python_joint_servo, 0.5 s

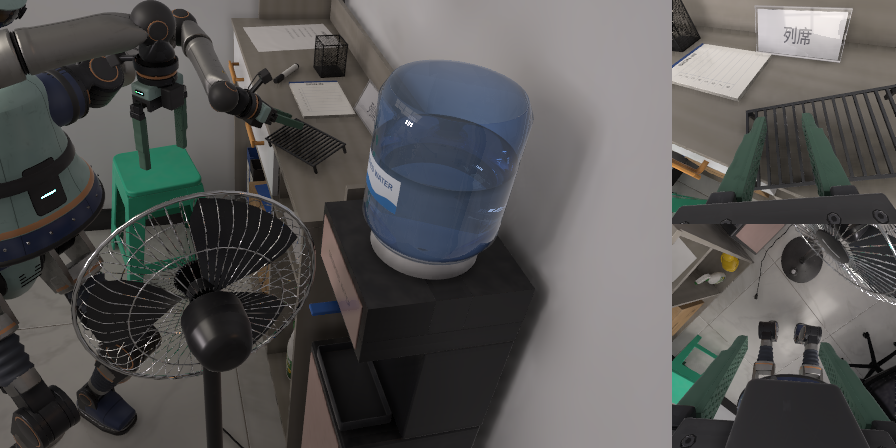R joints 139 -9 -112 55 -35 98 -123, 406 59 1161, 0 0 -100, 0 -100 0, 80. L joints 49 100 -58 131 31 -95 -74, 346 571 981, 31 81 -50, 94 -35 1, 39. Torso joints 293. Camera 1104 -640 1768, -35 71 -61, 86 51 9
right.servo_j([2.425, -0.148, -1.962, 0.957, -0.607, 1.712, -2.143])
right.gripper.move(0.080)
left.servo_j([0.851, 1.741, -1.013, 2.294, 0.540, -1.665, -1.287])
left.gripper.move(0.039)
torso.move(0.293)

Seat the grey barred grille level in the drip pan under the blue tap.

left.servo_j([0.732, 1.707, -1.132, 2.387, 0.165, -1.794, -1.012])
left.gripper.move(0.050)
